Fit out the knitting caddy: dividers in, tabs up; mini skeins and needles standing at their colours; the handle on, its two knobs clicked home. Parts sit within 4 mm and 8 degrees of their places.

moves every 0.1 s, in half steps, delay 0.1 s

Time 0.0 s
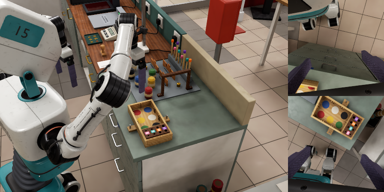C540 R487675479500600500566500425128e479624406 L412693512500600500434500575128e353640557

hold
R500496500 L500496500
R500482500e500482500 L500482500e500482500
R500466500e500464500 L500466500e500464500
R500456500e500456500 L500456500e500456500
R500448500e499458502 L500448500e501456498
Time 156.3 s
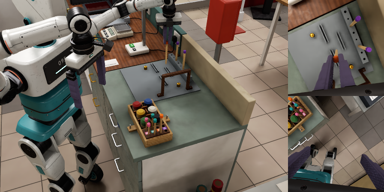C540 R456652435500600500455500411128e385601415 L531696597500599514600499509014e471656623

L462498399
L464498398
L464498398
L464498398
L465498399e532476456
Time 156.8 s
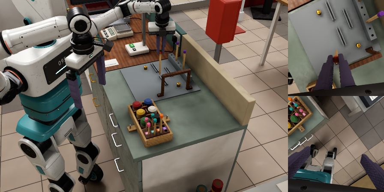C540 R456652435500600500455500411128e385602415 L521695569499599513600499509014e476653617

L468498399e532474453
L471498399e530466447
L471498399e529466441
L476496398e532474432
L480498397e527466426
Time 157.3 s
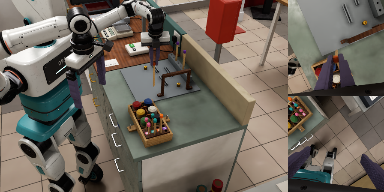C540 R456652435500600500455500411128e385601415 L512694541499599513600500509014e485645602

L486500396e520458418
L489498396
L495498395
L503500395
L510502396
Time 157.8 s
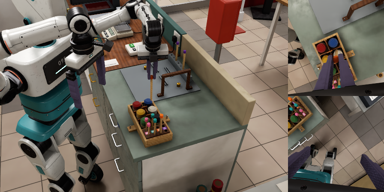C540 R456652435500600500455500411128e385601415 L509693512499599513600500509014e492637578

L516502398e499492399
L522502403
L526506414
L525524434
L521540457
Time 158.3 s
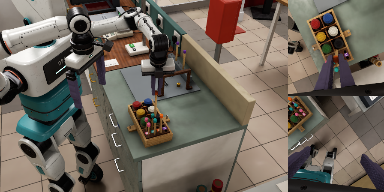C540 R456652435500600500455500411128e385601415 L514695486498599513600501509014e491637550

L513538479
L505528494
L503514500
hold
hold
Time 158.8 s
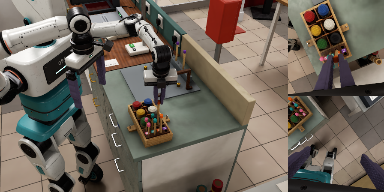C540 R456652435500600500455500411128e385601415 L517703482499599513600500509014e491641543

hold
L500508500
L500518500
L500524500
L500526500
L500534500e503510503
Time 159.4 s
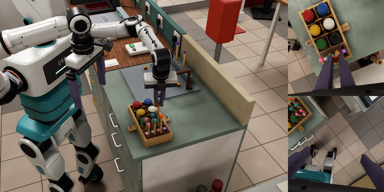C540 R456652435500600500455500411128e385601415 L516706482499599513600500509014e492643544

L500542500e504512501
L500538500
L499528502
L500514500
L500504500
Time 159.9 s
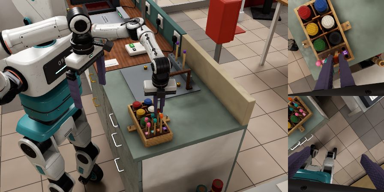C540 R456652435500600500455500411128e385601415 L516716482499599513600500509014e493647544

hold
hold
L500500500500500500510
L500500500500500500508
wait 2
L500496500
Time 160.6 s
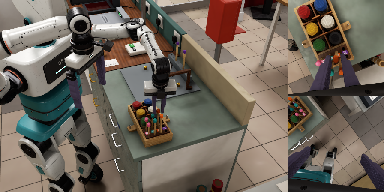C540 R456652435500600500455500411128e385601415 L516716482499599513600500509022e493647544

L500486500
L502474501
L503458508
L507448519500500500505
L515460544
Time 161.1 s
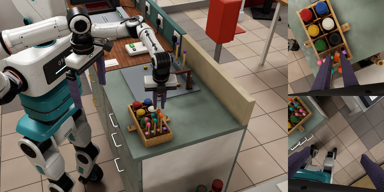C540 R456652435500600500455500411128e385601415 L517709483499599513600500509022e493644545

L525478569499498502500e508486565
L531492587497500500500e508490586
L533496597497500500500e506498592
L533498599497500500500e502504591
L536496599497500500500e497508587
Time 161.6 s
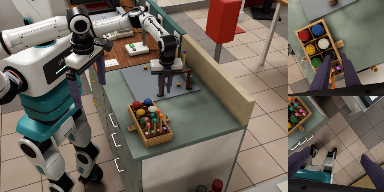C540 R456652435500600500455500411128e385601415 L525704505499599510600500509027e495641563

L536496599e492508580
L536498599499500502500e488510576
L535498598497500500500e484508571
L535498598e481506565
L536496599498500499500
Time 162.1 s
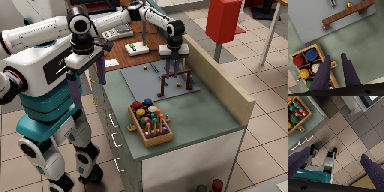C540 R456653435500600500455500411128e385602415 L535703532499600507600501509027e492644586

L536496599498500499500
L535498601498500499500
L533498599498500499500
L535496598497500500500
L536496599e485504527
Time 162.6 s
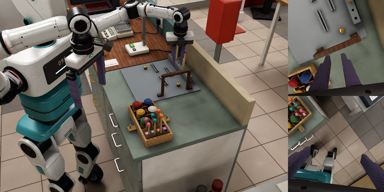C540 R456652435500600500455500411128e385601415 L544702560499600504600500509027e487647601

L536498599498500499500e486500522
L535496598498500499500e493502515
L536498599498500499500e496504507
L536500596498500499500e501502498
L529504586498500499500e505502494
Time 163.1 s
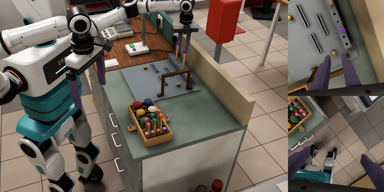C540 R456652435500600500455500411128e385601415 L554702588499600501600501509027e484649607

L525508569
L519512548
L514514527501500498500
L505510512
hold
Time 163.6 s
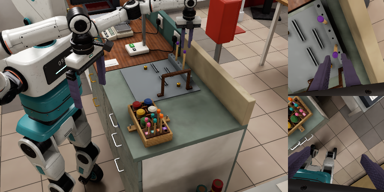C540 R456652435500600500455500411128e385602415 L560704602499600500600501509027e486650604

hold
hold
L498524499
L496546499
L496542499
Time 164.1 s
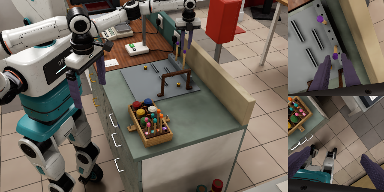C540 R456652435500600500455500411128e385602415 L559708602500600501600500509027e485651605

L498524499
L500510500
hold
hold
L500500500500500500473
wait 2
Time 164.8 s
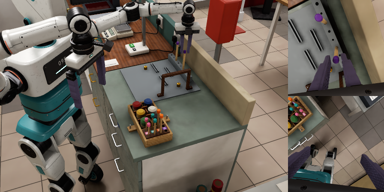C540 R456652435500600500455500411128e385602415 L559713602500600500600500509027e484653607

hold
hold
hold
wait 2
L500488500
L500474500
